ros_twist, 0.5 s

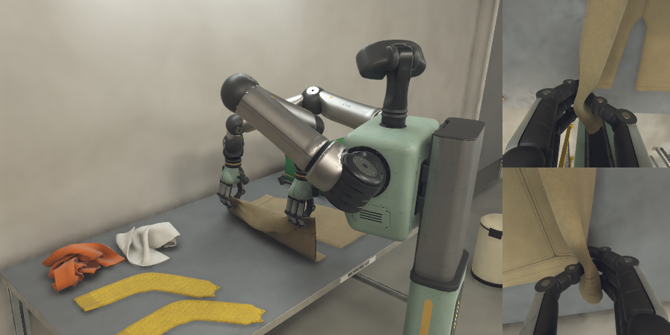R 651 -157 67, 1 1 -100, 36 93 1, 3, tips 0 -6 142, 23 8 145, 0 14 147, -23 8 145. L 304 -17 138, 0 0 -100, -26 -96 0, 1, tips 0 6 142, 23 -6 145, 0 -13 147, -23 -4 144. Base. Camera -264 1267 814, 48 -81 -34, -86 -51 2

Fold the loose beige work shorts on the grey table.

right_twist: {linear: {x: -0.004, y: -0.021, z: 0.027}, angular: {x: -0.03, y: 0.01, z: 0.05}}
right_gripper: {position: 0.000}
right_thumb: {thumb_x: 0.000, thumb_y: 0.002, thumb_z: -0.001}
right_index: {index_x: 0.000, index_y: -0.003, index_z: 0.000}
right_middle: {middle_x: 0.000, middle_y: 0.000, middle_z: 0.000}
right_ring: {ring_x: 0.000, ring_y: 0.000, ring_z: 0.000}
left_twist: {linear: {x: -0.016, y: -0.064, z: 0.055}, angular: {x: -0.01, y: 0.01, z: 0.04}}
left_gripper: {position: 0.000}
left_thumb: {thumb_x: 0.000, thumb_y: 0.000, thumb_z: 0.000}
left_index: {index_x: 0.000, index_y: 0.000, index_z: 0.000}
left_middle: {middle_x: 0.000, middle_y: 0.002, middle_z: 0.000}
left_ring: {ring_x: 0.000, ring_y: 0.000, ring_z: 0.000}
cmd_vel: {linear: {x: 0.000, y: 0.000}, angular: {z: 0.000}}
